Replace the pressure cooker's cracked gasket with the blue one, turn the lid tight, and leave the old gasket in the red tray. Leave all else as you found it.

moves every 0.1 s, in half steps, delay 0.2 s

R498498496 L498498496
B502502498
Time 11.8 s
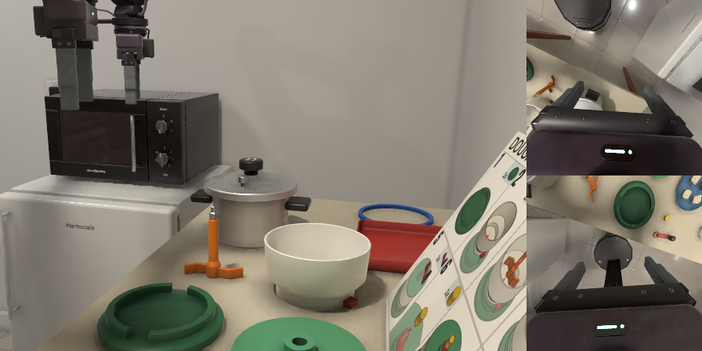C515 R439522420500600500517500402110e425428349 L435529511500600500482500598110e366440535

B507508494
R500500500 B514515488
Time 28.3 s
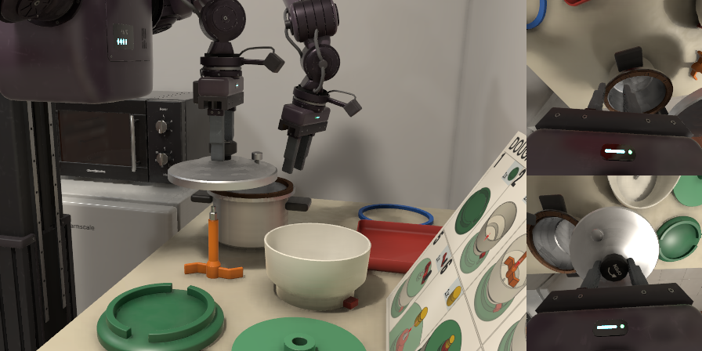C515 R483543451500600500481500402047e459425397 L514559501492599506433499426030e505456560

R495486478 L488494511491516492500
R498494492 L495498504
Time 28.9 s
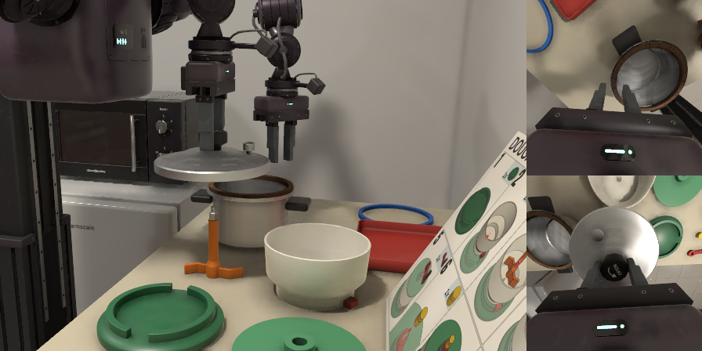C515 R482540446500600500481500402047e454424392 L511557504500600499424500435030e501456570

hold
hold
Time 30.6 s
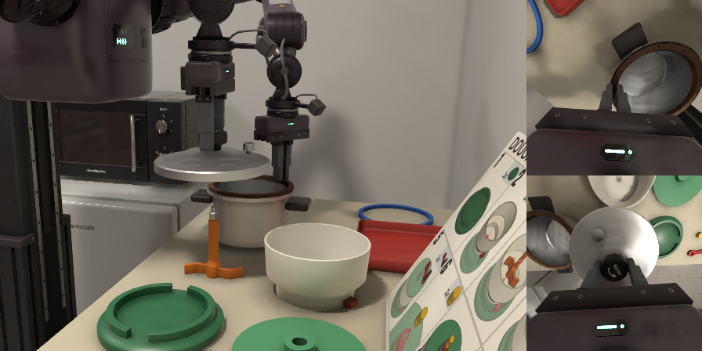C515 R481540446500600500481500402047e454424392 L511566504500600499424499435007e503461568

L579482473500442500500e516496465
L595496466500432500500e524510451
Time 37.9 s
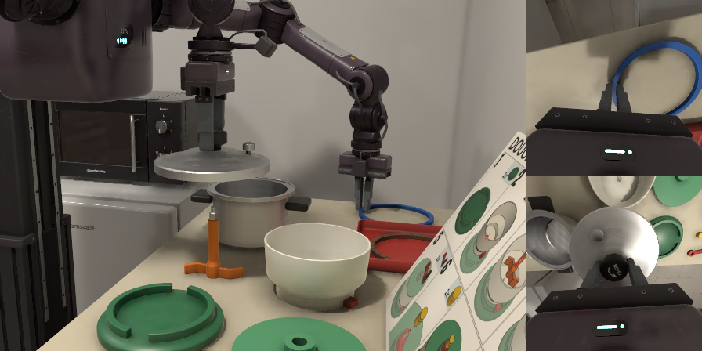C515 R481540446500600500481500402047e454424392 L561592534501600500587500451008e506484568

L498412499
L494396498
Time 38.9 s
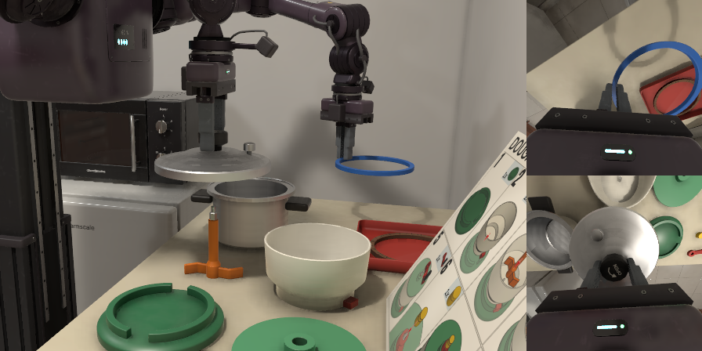C515 R481540446500600500481500402047e454424392 L542560527501600500560500420008e497468581

L400502457499564502500
L400502459500562500500e504494493
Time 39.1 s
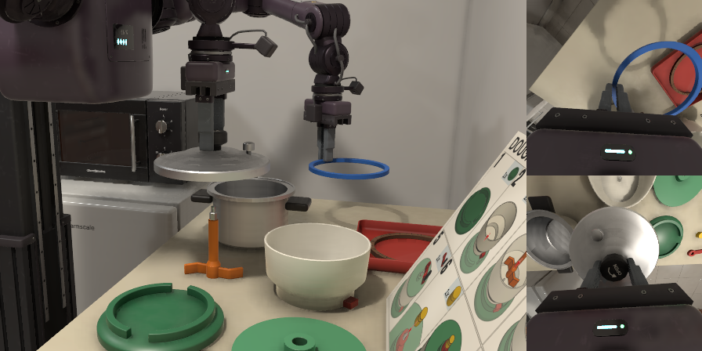C515 R481540446500600500481500402047e454424392 L528561521501600500533500406008e495468583

L403500461500558500500e510492485
L414500464500552500500e515492476
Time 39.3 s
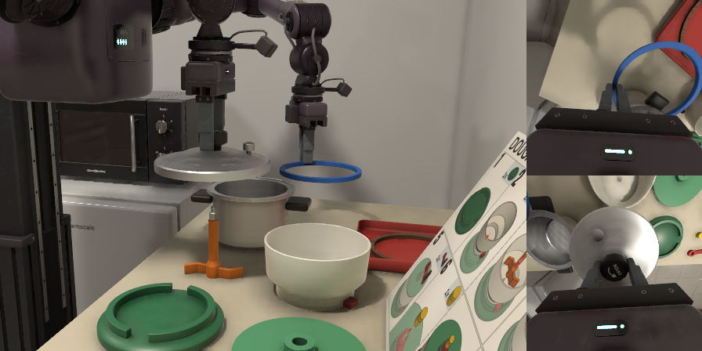C515 R481540446500600500481500402047e454424392 L517561516501600500509500400008e496468582

L432500473499542502500
L451500480499530502500
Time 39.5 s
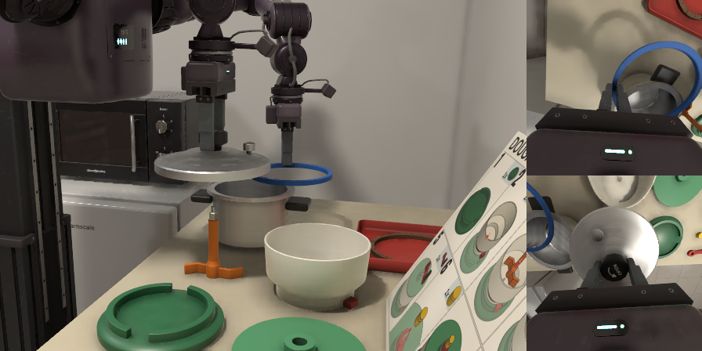C515 R481540446500600500481500402047e454424392 L508561512501600500489500401008e497467580

L473500490500514500500
L492498497500504500500
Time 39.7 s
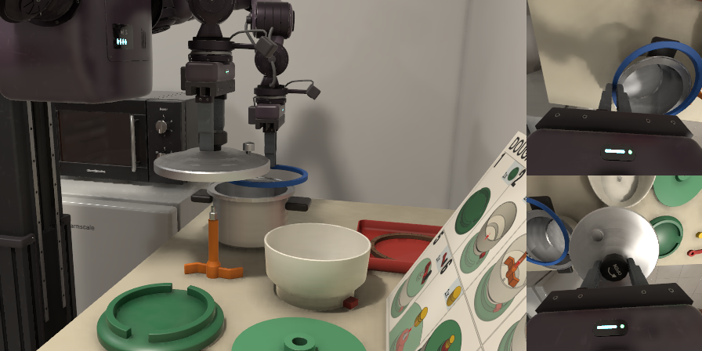C515 R481540446500600500481500402047e454424392 L503561510501600499478500402008e498466579

hold
hold
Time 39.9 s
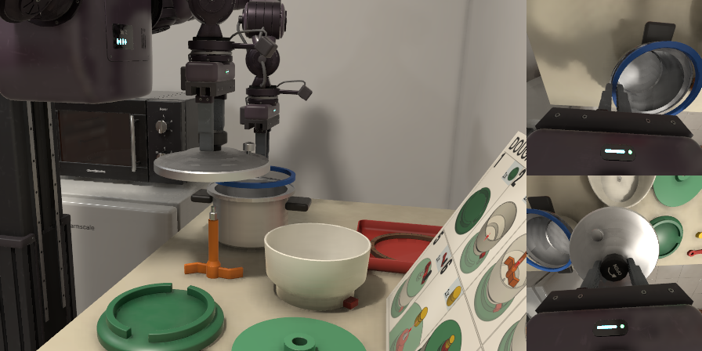C515 R481540446500600500481500402047e454424392 L501562510501600500475500403008e499466578

hold
hold
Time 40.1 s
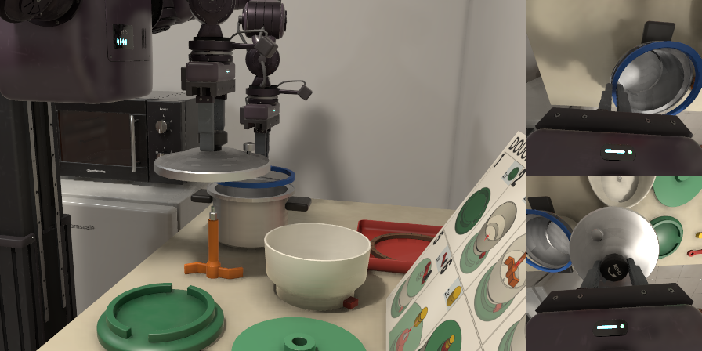C515 R481540446500600500481500402047e454424392 L501561510501600499474500403008e498466578

hold
L494508501
L492518502
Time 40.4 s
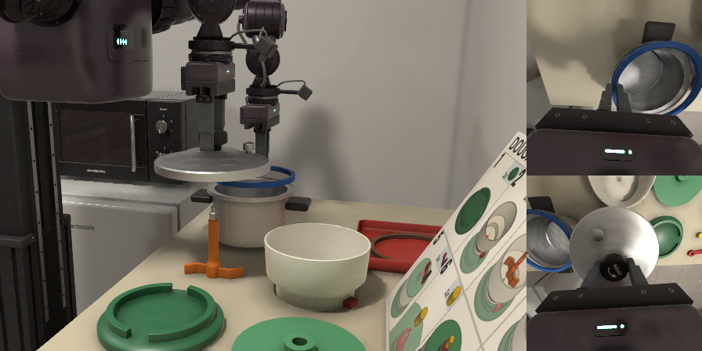C515 R481540446500600500481500402047e454424392 L501562510501600499475500403008e498466578

L493518500
L496514500
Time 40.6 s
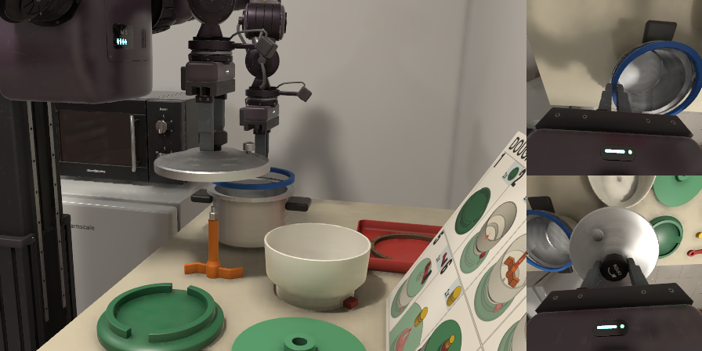C515 R481540446500600500481500402047e454424392 L501564510501600500475500403008e499467578

L496510500
L497510501500500500514
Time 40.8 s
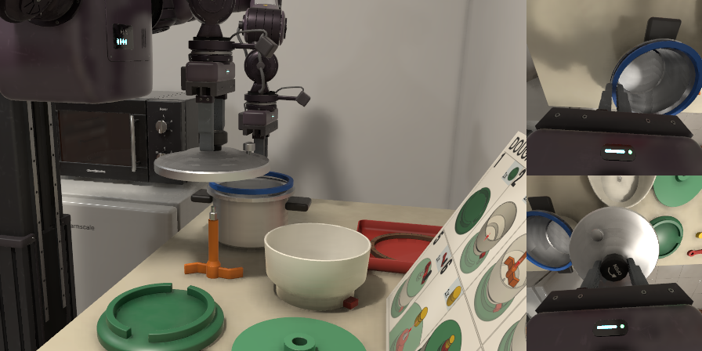C515 R481540446500600500481500402047e454424392 L500566510501600500475500403008e499468578

L498506499500500500509
hold
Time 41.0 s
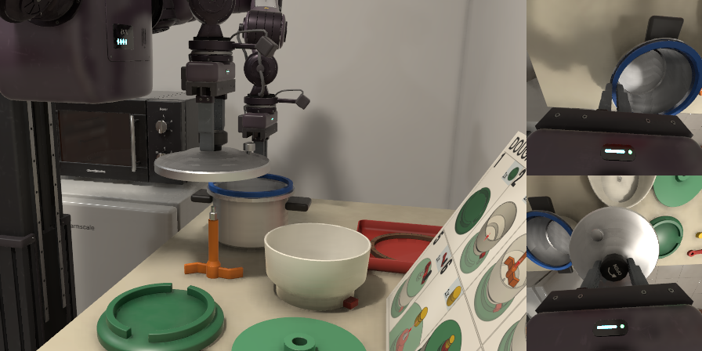C515 R481540446500600500481500402047e454424392 L500567510501600500475500403008e499469578

hold
hold
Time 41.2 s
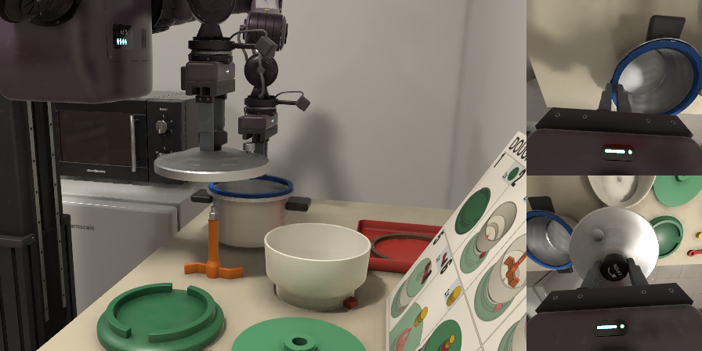C515 R481540446500600500481500402047e454424392 L500567510501600500475500403008e499469578

hold
hold
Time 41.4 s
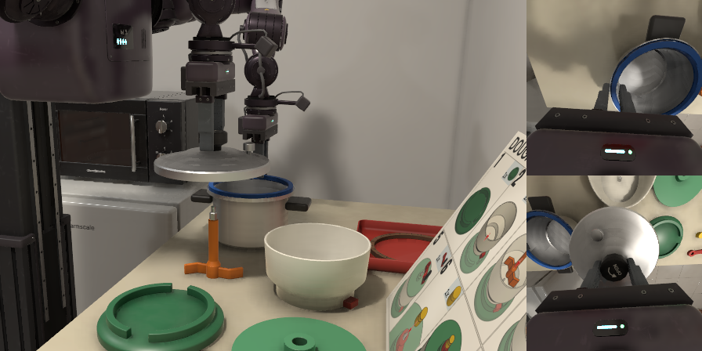C515 R481540446500600500481500402047e454424392 L501567510501600500475500403017e500469578

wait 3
L498476499
L500458496501500503540
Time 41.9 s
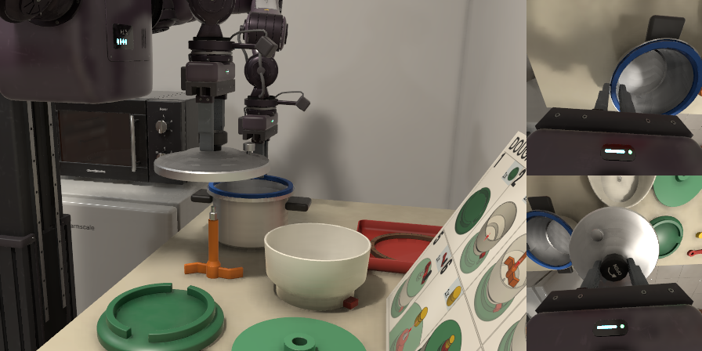C515 R481540446500600500481500402047e454424392 L500567510501600499475500403017e499469578

L518468476505498515540e518472464
L538486453509498527540e540464419
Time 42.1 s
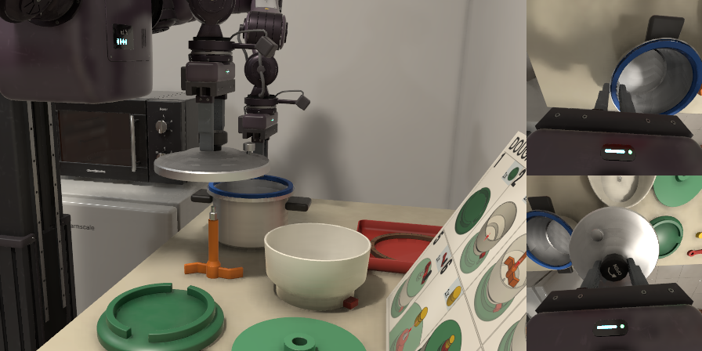C515 R481540446500600500481500402047e454424392 L501563510500600499475499403017e499467578

L552498438510500535540e550482394
R501500498 L555508433509500537540e546500385
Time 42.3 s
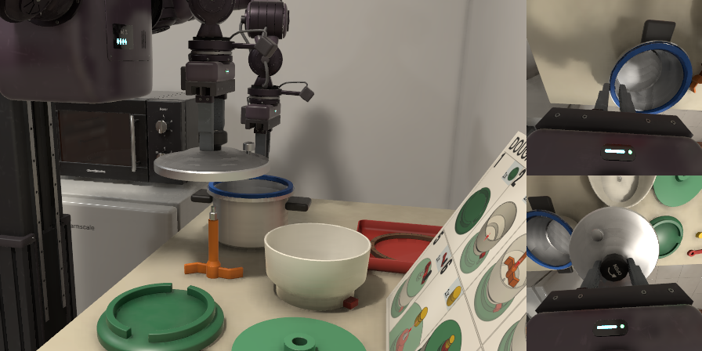C515 R481540446500600499481499402047e454424392 L503561507493600501475500403017e503463570

R507504519500504500500 L551512435509498537540e538498372
R510510544500508500500 L550510442508498536529e527504363
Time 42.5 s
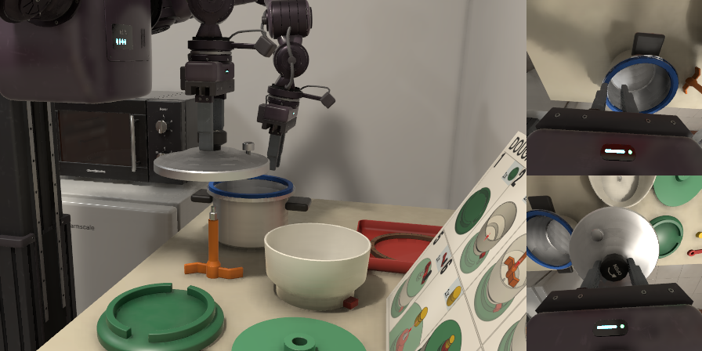C515 R482541446500600500481500402047e454424393 L512562498475597506476500403045e508463557

R516518567501512498500 L543512449507498530500e516518365
R521524582501514498500 L533514460506498523500e502518375
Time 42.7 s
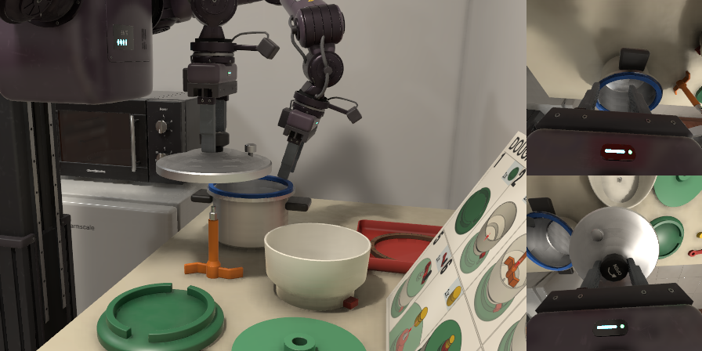C515 R483542449500600499478499402047e458425397 L516563492464593509476500403057e512463542

R523526589500514500500 L520518477503500514500
R525524590500514500500 L505518492500500504500
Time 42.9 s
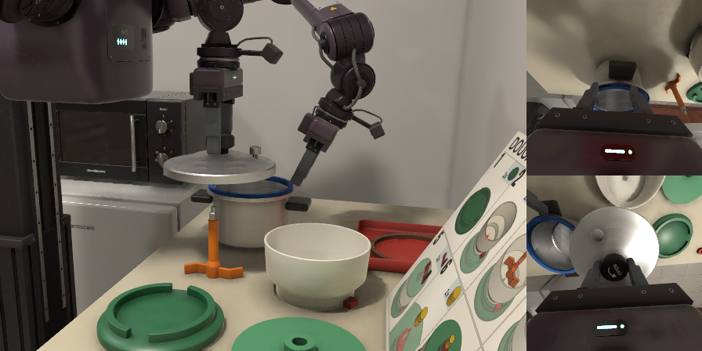C515 R485544457500600500474500404047e465427405 L521564487454588511477500403059e512465529

R525518590501510498500 L497512501
R525514587501506498500
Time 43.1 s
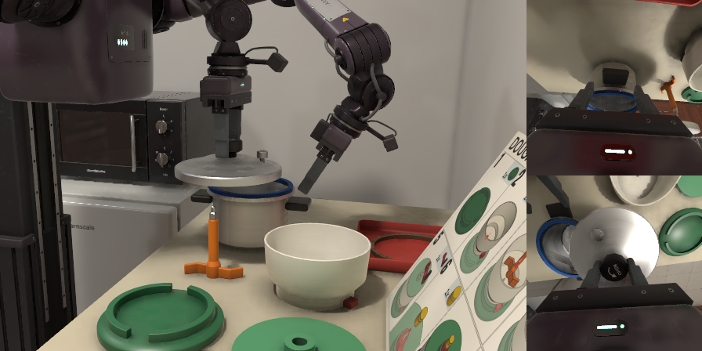C515 R488548466500600499468499405047e471430414 L523567484450586512476500403074e512467525

R523510579
R520506565
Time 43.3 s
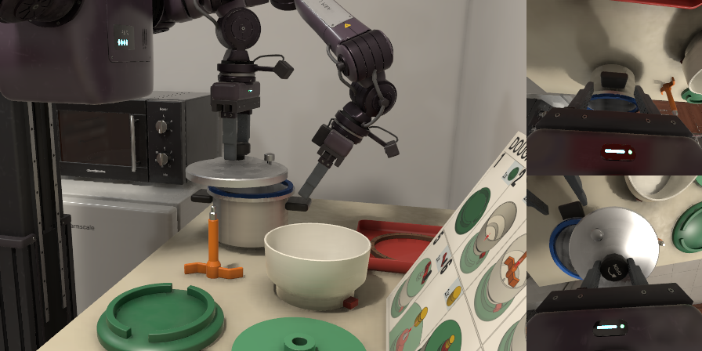C515 R491550477500600500465500406047e475434422 L523568485450586512477500403074e512467525

R513502546
R508500529
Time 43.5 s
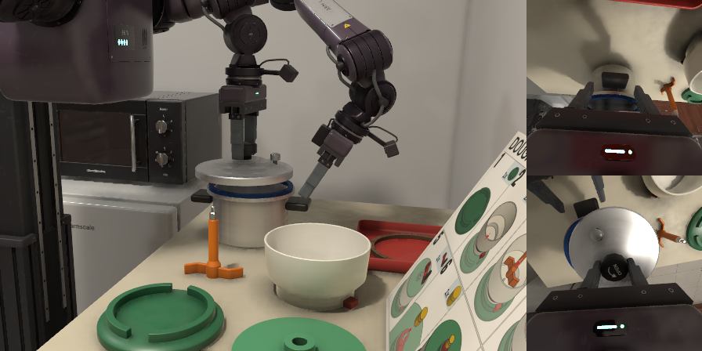C515 R494551485500600499464499407047e477436428 L523568485450586511477499403074e512467525

R503498514
hold
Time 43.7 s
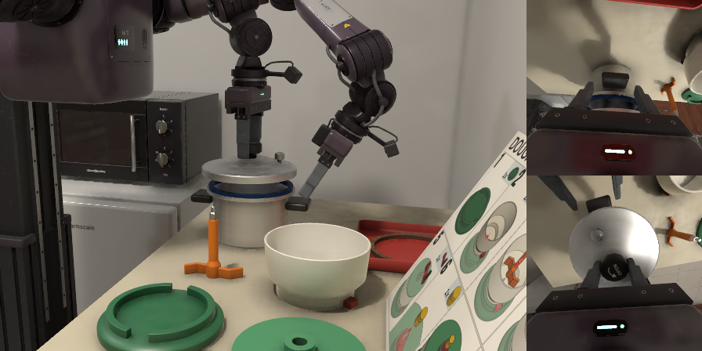C515 R495552490500600500464500407047e477437432 L523568485450586511477499403074e512467525

hold
hold
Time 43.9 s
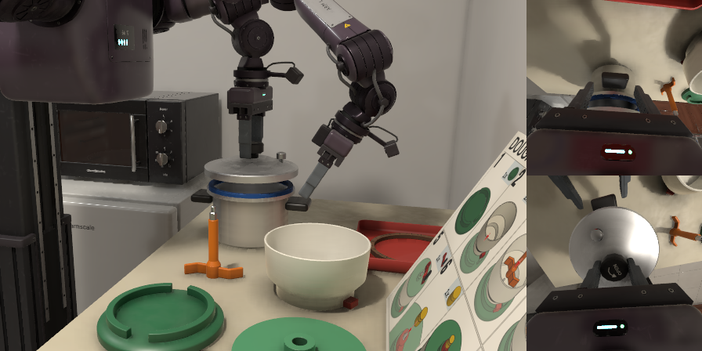C515 R496552491500600500464500407047e477437432 L523568485450586511477500403074e512467525

hold
hold
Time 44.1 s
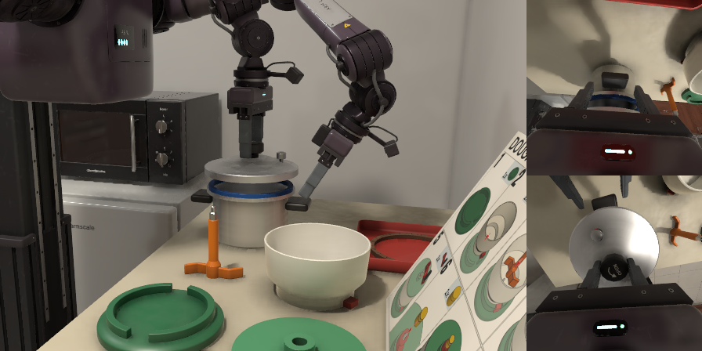C515 R496552491500600500464500407047e477437432 L523568485450586512477500403074e512467525

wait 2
R497512498 L488520500
R498526496 L483538501
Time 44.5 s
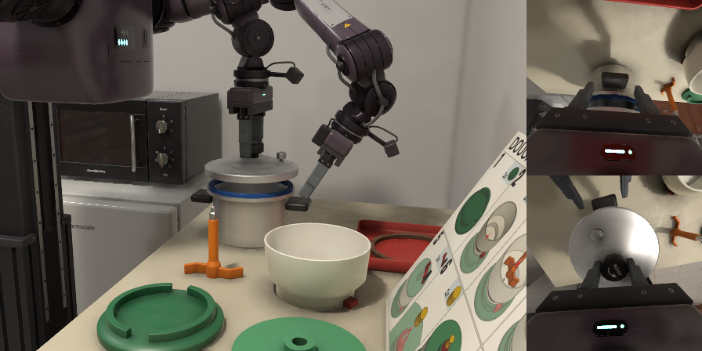C515 R496552491500600500464500407047e477437432 L523568485450586511477500403074e512467525

R497526498 L483540504
R498520499 L486532503
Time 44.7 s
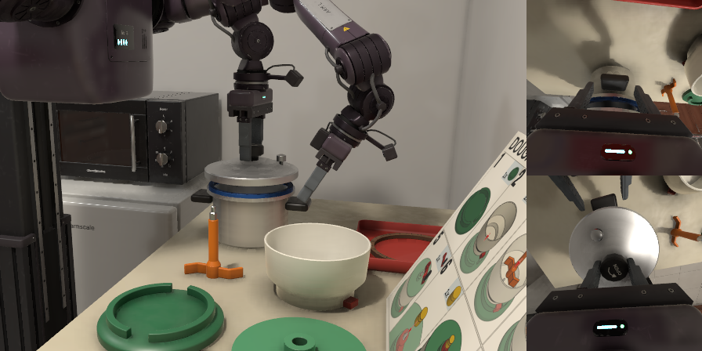C515 R496555491500600500464500407047e478439433 L521572485450586512477500403074e512470525

R498516499 L488518500
R496512500 L494504498500500500460
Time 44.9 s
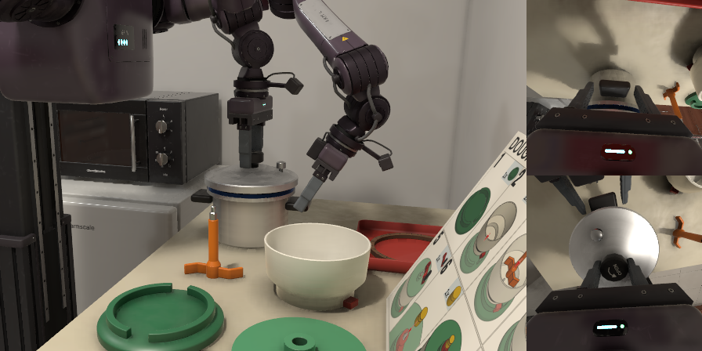C515 R496559491500600500464500407047e479441434 L520576486450586512477500403074e513472526

R496504500 L496498500500500500460
L496498500500500500460
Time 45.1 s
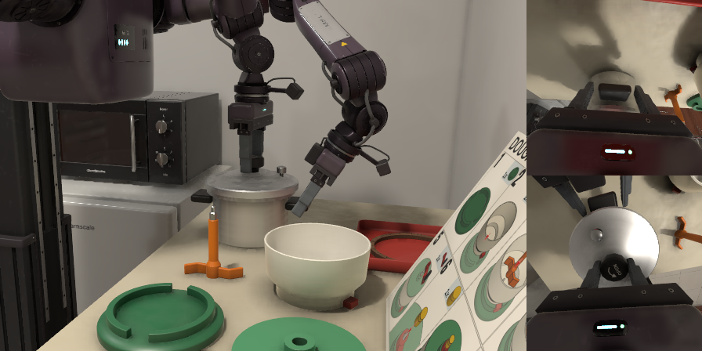C515 R496560491500600500464500407047e480442434 L520577485450586512477499403074e513473526

hold
L497498498500500500460
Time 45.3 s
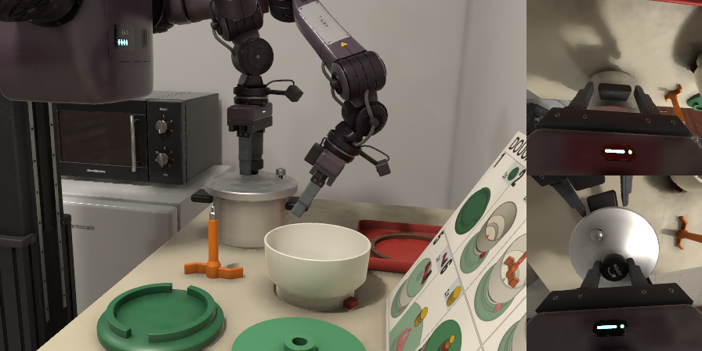C515 R496560491500600500464500407047e480442434 L520577485450586511477499403072e513473526

L497498498500500500460
R498496499500504500500 L496498500500500500490
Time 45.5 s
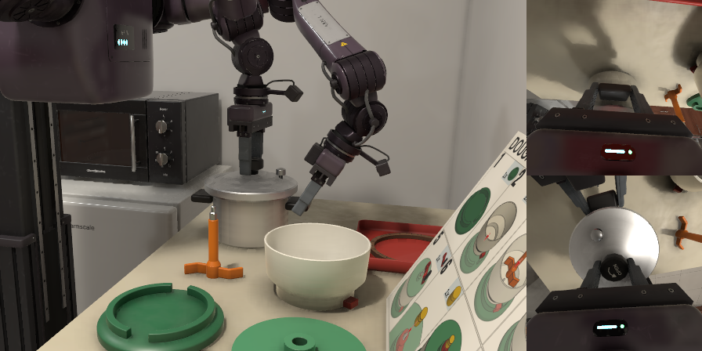C515 R496560491500600500464500407047e480442434 L520577485450586511477499403056e513473526

R498498499500522500500 L496498500500500500490
R498498499500544500500 L496498500500500500490
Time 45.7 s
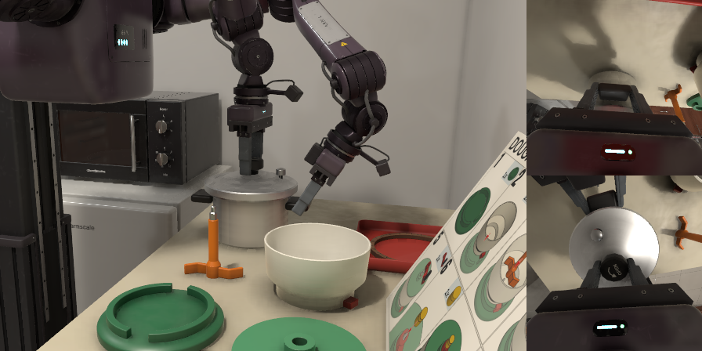C515 R496560491500600500464500407047e480442434 L520577485450586511477499403056e513473526

R498498499500566500500
R497498498500584500500
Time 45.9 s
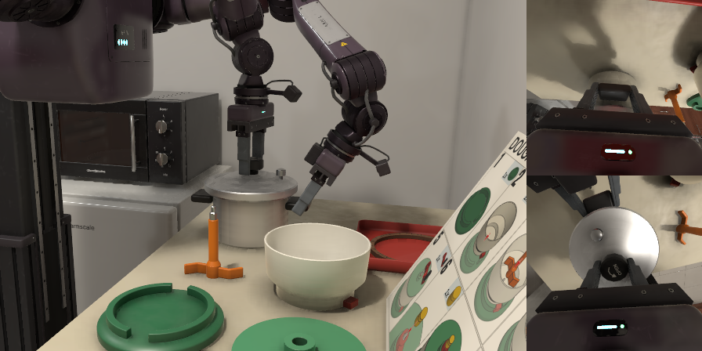C515 R496560491500600500449500414047e481444433 L520577485450586511477499403056e513473526

R497498498500596500500
R497498498500604500500
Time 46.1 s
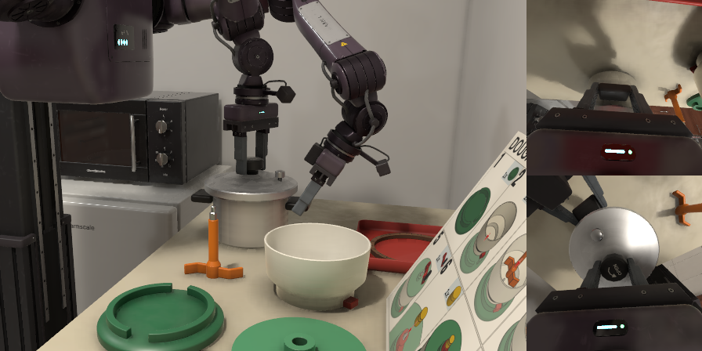C515 R496560491500600500418500442047e483447431 L520577485450586511477499403056e513473526

R497498498500606500500
R497498498502602501500
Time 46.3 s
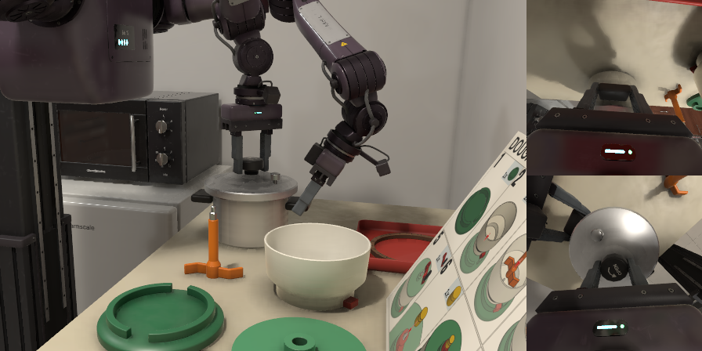C515 R496560491500600500405500470047e484450429 L520577485450586511477499403056e513473526

R497498498502590501500e510524485
R497498498500580500500
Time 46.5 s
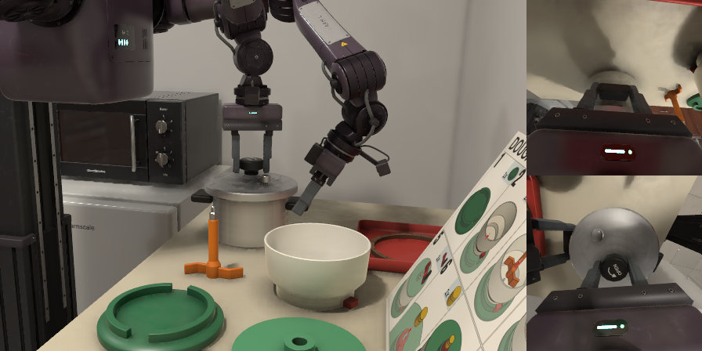C515 R496560491500600500400500509047e486454427 L520577485450586511477499403056e513473526

R497496498500568500500
R497496498500556500500 L497498501
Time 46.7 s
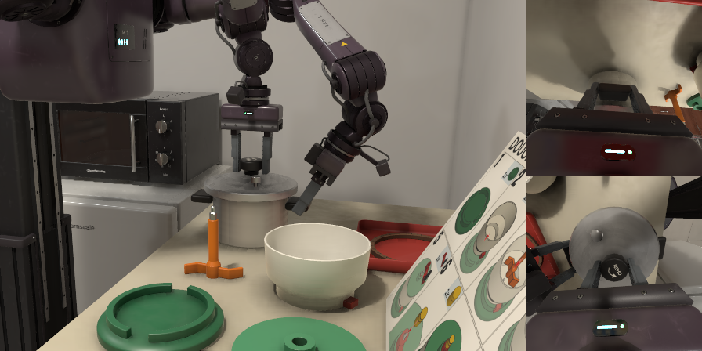C515 R496560491500600500407500538047e487456426 L520577485450586512476499403056e513473526

R498498499500546500500
R498498499499538502500
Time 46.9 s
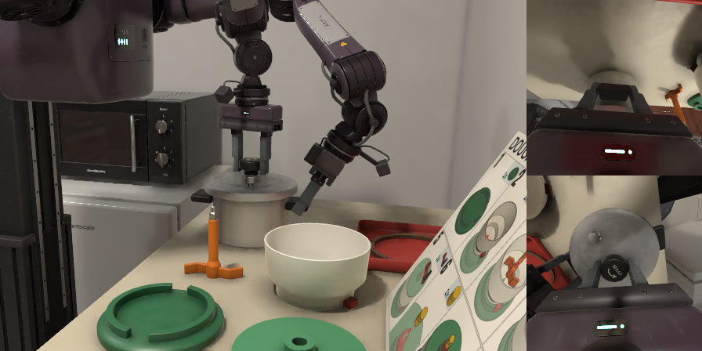C515 R496560491500600500419500558048e487458425 L520577485450586512475499403056e513473525

R497498501500522500500
R500500500
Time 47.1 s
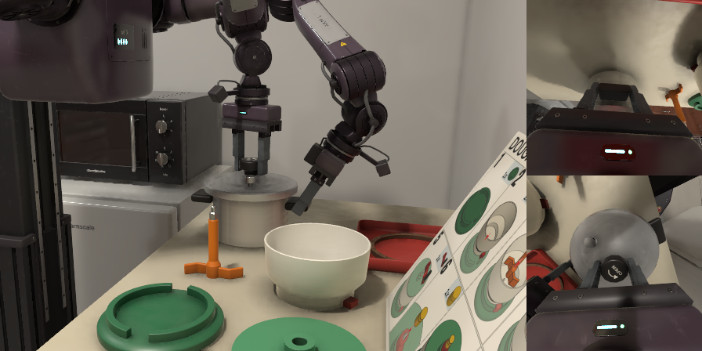C515 R496560491499600500425500566047e488459425 L520577485450586512475499403056e513473525

R498498499500502500500
hold
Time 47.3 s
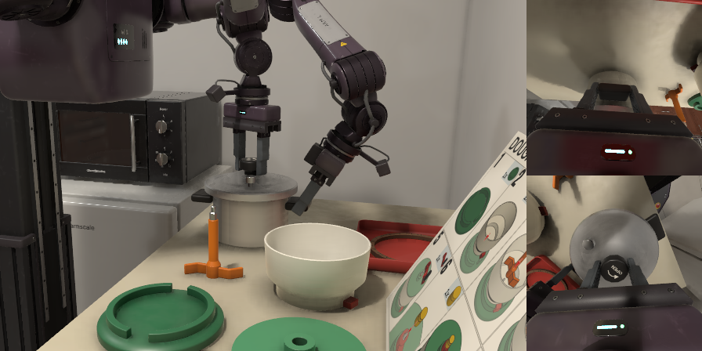C515 R496560491500600500426500568047e488459424 L520577485450586512476499403056e513473525

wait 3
R498500499500502500519 L497498501500498500518
hold
hold
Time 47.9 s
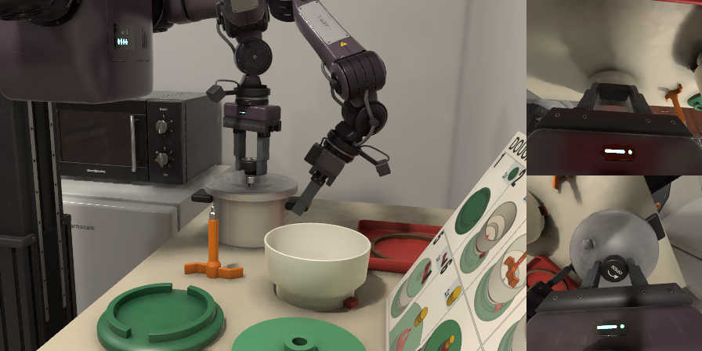C515 R496560491500600500426500568047e488459425 L520577485450586512476499403056e513473525

R497500501
hold
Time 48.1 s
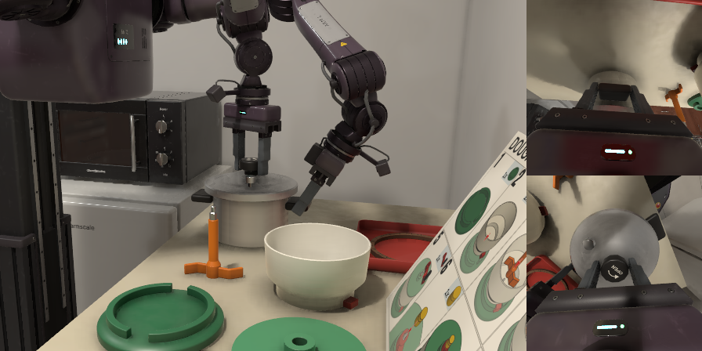C515 R496560491500600500427500568066e488459425 L520577486450586512476500403073e513473525

hold
R496488500 L499490497
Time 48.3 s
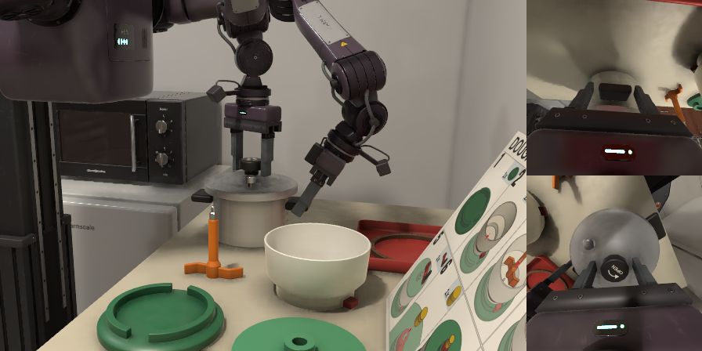C515 R496561491500600500427500568066e488459425 L520577486450586512476499403074e513473526

R497470498 L508476495
R497450498 L519460493
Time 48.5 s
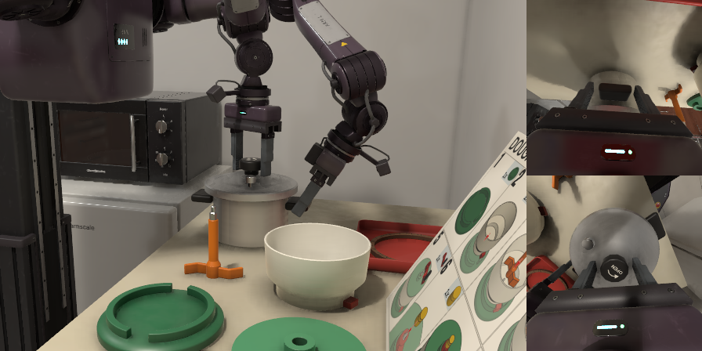C515 R496559491500600500427500568066e488459425 L520575485450586512477499403074e513472526

R497434498 L527448491
R497430498 L525444490
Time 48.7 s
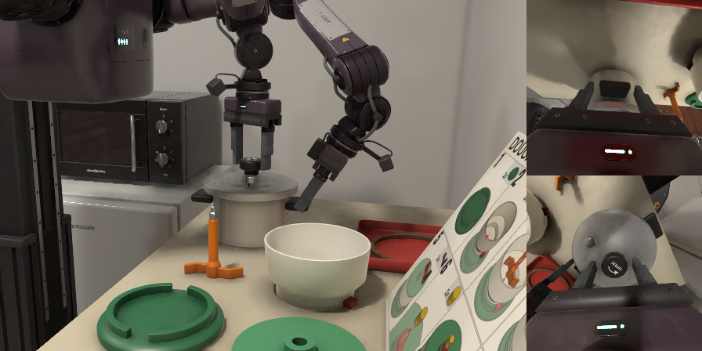C515 R496553491500600500427500568066e487456423 L523570485450586511477499403074e512470524

R498436499e484460492 L522448492
R497450501e482458498 L518460495e487474468
